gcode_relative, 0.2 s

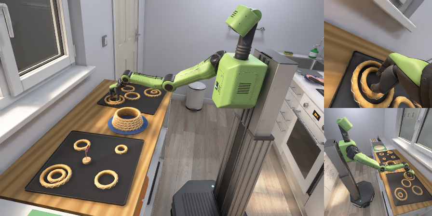R 684 -450 20, 2 -1 -100, 78 -63 2, 18, tips 17 21 125, 16 64 125, 6 44 74, -10 41 66. Base. Camera 519 964 758, -11 -86 -49, -99 8 7

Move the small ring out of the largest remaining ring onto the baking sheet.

G91 G1 X0.0 Y0.0 Z0.0 A0.0 B0.0 C0.0 S30.1
M100 (thumb) -0.7 -2.2 0.5
